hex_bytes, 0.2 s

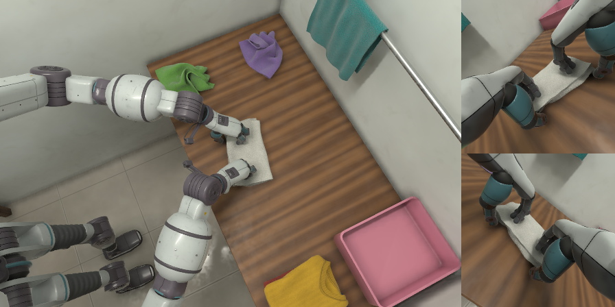R 15 1121 299, 5 100 3, 84 -6 54, 47, tips 21 24 153, 30 92 154, 6 92 155. L -6 1122 444, 5 100 0, -100 5 1, 46, tips 22 -25 153, 30 -91 154, 6 -91 154. Base. Camera 1148, 0 94 33, 100 0 0

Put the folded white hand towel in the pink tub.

7C47417FF8058097A29B88008008008008008008008008008A689E80280B7FC7BE9D2800800800800800800800800800800800800
